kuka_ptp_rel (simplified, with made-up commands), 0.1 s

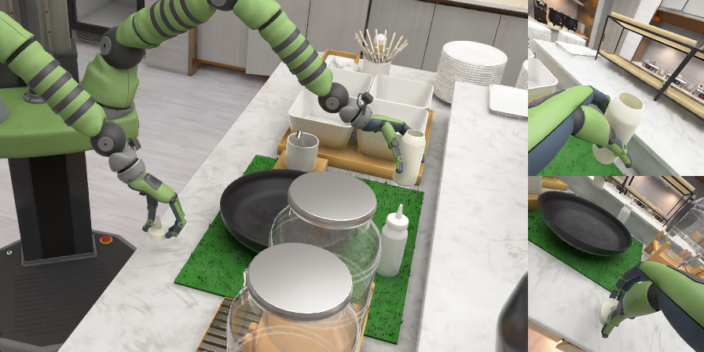R joints -32 61 7 90 -50 9 22, 572 244 73, 0 0 -100, 54 84 0, 43, tips 15 10 147, 24 69 144, 6 69 144. L joints 24 38 -38 87 17 -16 63, 597 872 196, 76 25 -60, 31 -95 0, 60, tips 15 -3 147, 23 -76 144, 5 -79 144. Torso joints 499. Camera 1776 45 1013, -79 30 -54, 31 95 7

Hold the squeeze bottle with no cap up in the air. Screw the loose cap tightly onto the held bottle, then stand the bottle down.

R: PTP_REL {A1 3.88, A2 1.02, A3 5.82, A4 -1.11, A5 0.59, A6 3.96, A7 -6.83}
R: GRIP(29.0)
L: PTP_REL {A1 3.07, A2 -3.26, A3 4.69, A4 3.49, A5 -6.37, A6 -1.07, A7 1.29}
L: GRIP(45.5)
